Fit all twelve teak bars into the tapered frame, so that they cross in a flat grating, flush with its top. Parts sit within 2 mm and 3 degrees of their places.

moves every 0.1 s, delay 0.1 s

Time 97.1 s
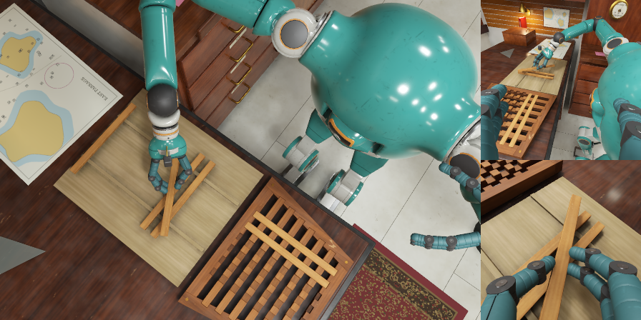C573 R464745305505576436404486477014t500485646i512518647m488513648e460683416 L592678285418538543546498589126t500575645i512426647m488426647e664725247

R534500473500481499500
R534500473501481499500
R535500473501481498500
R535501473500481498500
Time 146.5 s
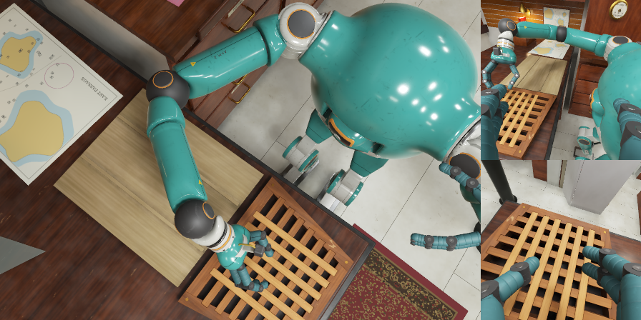C573 R518723257558574467469483406052t500465645i512534647m488534647e464695348 L592678285418538543546498589126t500575645i512426647m488426647e664725247

done
